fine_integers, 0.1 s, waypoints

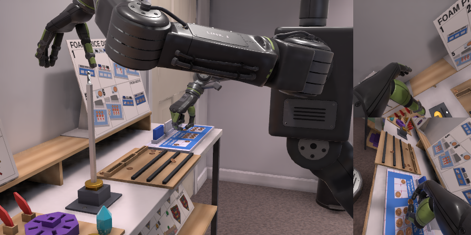R 433 -309 41, 0 0 -100, 55 83 0, 5, tips 18 32 106, 18 60 109, 6 45 65, -10 41 58, -22 41 52. L 563 190 325, 0 0 -100, -100 0 0, 96, tips 15 12 123, 21 -106 124, 4 -106 125, -13 -107 122, -28 -104 102. Base. Camera 45 958 395, 30 -93 -22, -95 -31 1
43291,-30859,4120,-9073,-30044,40,544,1808,3201,10647,1847,6039,10852,646,4451,6524,-965,4130,5770,-2165,4085,5213,56259,18965,32463,22216,-22184,-20,9600,1503,1197,12309,2112,-10564,12424,398,-10617,12530,-1257,-10692,12154,-2817,-10435,10223,0,0,0

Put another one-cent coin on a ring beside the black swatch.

42205,-36060,4092,-9212,-29981,122,231,1709,3351,10547,1910,5627,10644,646,4348,6650,-1021,4186,5868,-2129,4075,5262,56267,18971,32451,22220,-22187,-9,9600,1503,1195,12310,2112,-10563,12425,398,-10616,12531,-1257,-10692,12153,-2817,-10434,10224,11,-43,3
